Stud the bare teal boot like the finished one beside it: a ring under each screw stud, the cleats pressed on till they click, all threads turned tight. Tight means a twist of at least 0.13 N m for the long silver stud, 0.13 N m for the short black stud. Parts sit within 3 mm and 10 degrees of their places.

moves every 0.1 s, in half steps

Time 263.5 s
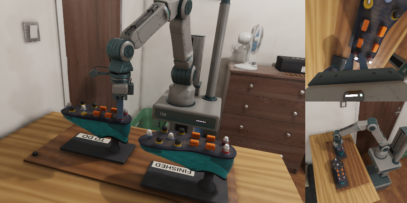C521 R477582424500600500498500600016e524485488

R500500500502622500500
R500500500502620500500
R500500500500620500500
R500500500500620500500
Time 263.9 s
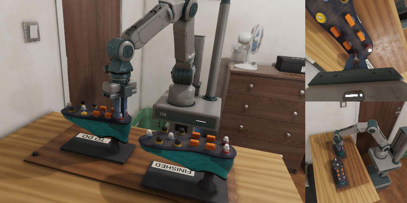C521 R477583424500600500578500563016e529486484

R500500500500614500500
R500500500502588500500
R500498500502548500510
R500498500500476500508
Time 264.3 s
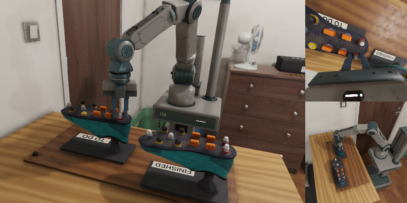C521 R477582424500600500599500516027e533487481

R500500500500414500500
R500500502500386500500
R500500500500380500500
R500500500500378500500
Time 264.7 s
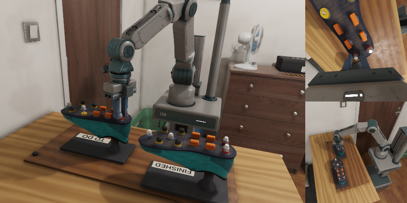C521 R477582424499600500552500585024e529486485

R500500500500378498500
R500500502500380498500
R500500500500380500500
R500500500500380500500
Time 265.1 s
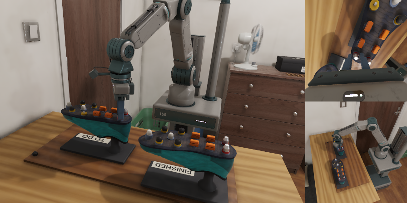C521 R477582424500600500476500597024e524485488

R500500500500380498500
R500500500500380498500
R500500500500380500500
R500500500498378500500
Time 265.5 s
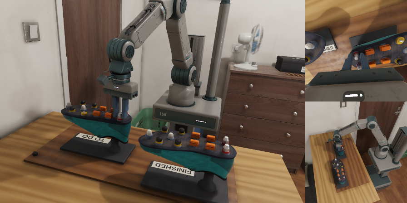C521 R477582424500600500405500531024e519484491

R500500500500378498500
R498498500500380500500
R500500500500380500500
R500500502500380500500
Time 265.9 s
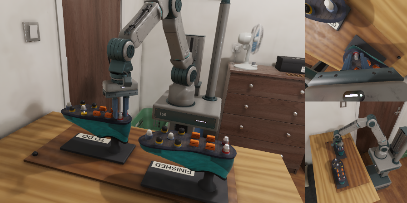C521 R477582424500600500417500445024e515485494

R500500500500380498500e470504516
R500500500500380498500
R500500500500380500500
R500500500500380500500
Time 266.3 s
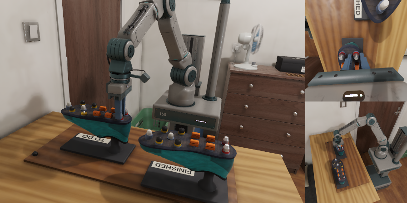C521 R477582424500600500491500400024e509485497

R500500500500380500500
R500500500500380498500
R500500500500384498500
R500500500500412500500
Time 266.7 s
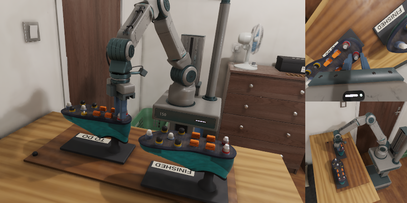C521 R477582424500600500569500428024e503487500

R500500500500446500476
R500500500500474500500
R500500500
hold
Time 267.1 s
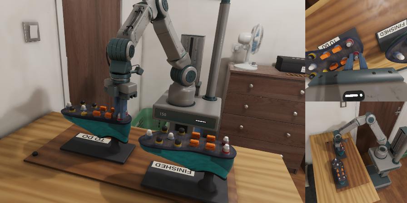C521 R477582424500600500581500441016e502487501

hold
hold
R500500500500548500500
R500500500500598500500
R500500500500618500500
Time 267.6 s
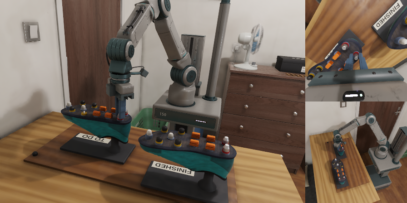C521 R477582424500600500546500411016e504487500

R500500500500618502500
R500500500500618502500
R500500500500618502500
R500500500500618500500
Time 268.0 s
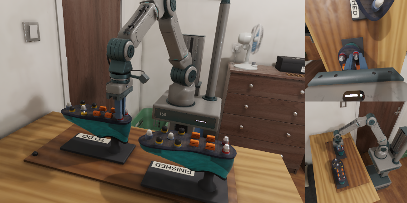C521 R477582424500600500461500408016e509485497

R500500500500618500500
R500500500500618502500
R500500500500618502500
R500500500500618500500
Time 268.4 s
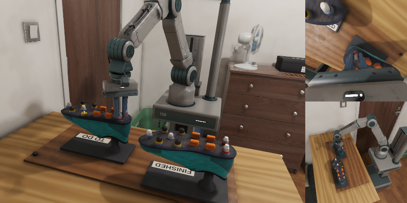C521 R477582424500600500404500472016e514485494

R500500500500618500500
R500500500500618500500
R500500500500618500500
R500500500500618500500
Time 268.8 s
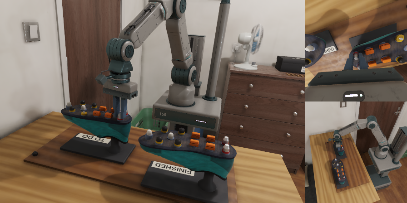C521 R477582424500600500412500547016e519484491

R500500500502618500500
R500500500502618500500
R500500500500618502500
R500500500500618502500
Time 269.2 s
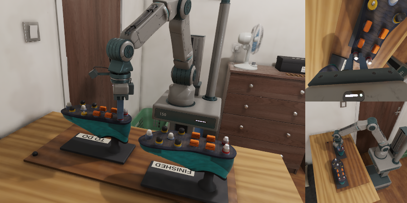C521 R477582424500600500480500598016e524485488

R500500500500618500500
R502500500500618500500
R502500500502618500500
R500500500502618500500
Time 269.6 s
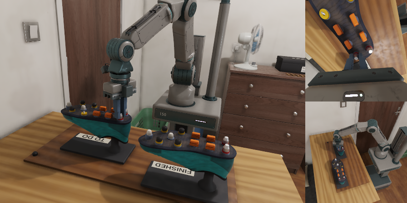C521 R477583424500600500571500571016e528486485

R500500500500610500500
R500500500500570500500
R500500500500528500500
hold
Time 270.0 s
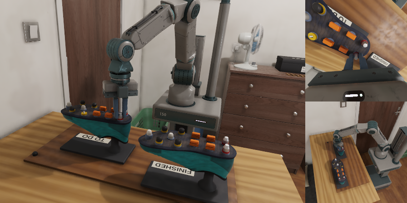C521 R477583424500600500593500536017e531486483

hold
R500500502500502500510
R500500502500502500508
hold
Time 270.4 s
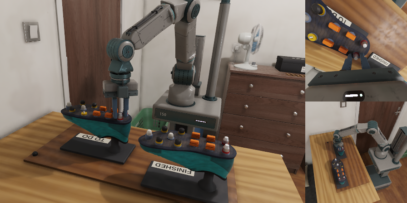C521 R477583424500600500594500535025e531486483

hold
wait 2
R500480500500486500500
R496460499500472500500
R479452497500458500500
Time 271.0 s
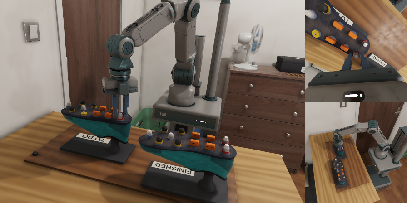C521 R477580424500600500591500542025e531485485

R459458493500446500503
R434468488500432500500
R418474486500422500500
R403484486500414500500
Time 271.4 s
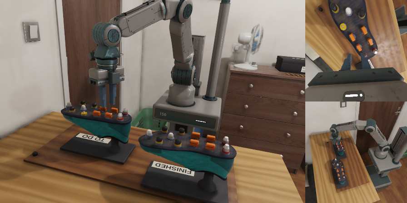C521 R464571422500600500558500581028e522488483

R394494487500410500500
R388506488500406502500
R384516488500404504500
R382530493499404504500
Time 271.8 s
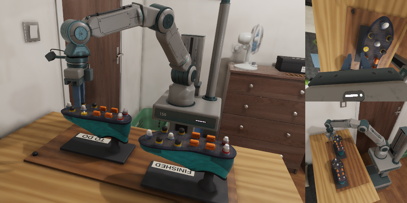C521 R443571419499600500502500600028e504500479

R383542497497404504500
R389554500497408504500
R395564501495410507500
R405574502493414507500
